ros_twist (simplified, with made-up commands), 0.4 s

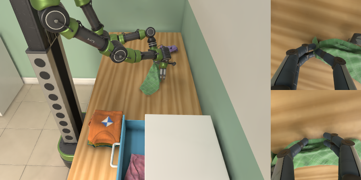R 622 125 808, 0 -2 -100, -11 -99 2, 40, tips 0 -29 146, 12 28 147, -12 28 147. L 577 255 837, 19 10 -98, 14 -99 -8, 0, tips 0 5 142, 12 -8 145, -12 -6 144. Base. Camera 472 -1086 1765, -3 74 -67, 100 3 -1

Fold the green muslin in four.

right_twist: {linear: {x: -0.023, y: 0.002, z: -0.012}, angular: {x: 0.00, y: 0.00, z: 0.00}}
right_gripper: {position: 0.040}
right_thumb: {thumb_x: 0.000, thumb_y: 0.000, thumb_z: 0.000}
right_index: {index_x: 0.000, index_y: 0.000, index_z: 0.000}
right_middle: {middle_x: 0.000, middle_y: 0.000, middle_z: 0.000}
left_twist: {linear: {x: 0.000, y: 0.000, z: 0.000}, angular: {x: 0.00, y: 0.00, z: 0.00}}
left_gripper: {position: 0.000}
left_thumb: {thumb_x: 0.000, thumb_y: 0.000, thumb_z: 0.000}
left_index: {index_x: 0.000, index_y: 0.000, index_z: 0.000}
left_middle: {middle_x: 0.000, middle_y: 0.000, middle_z: 0.000}
cmd_vel: {linear: {x: 0.000, y: 0.000}, angular: {z: 0.000}}
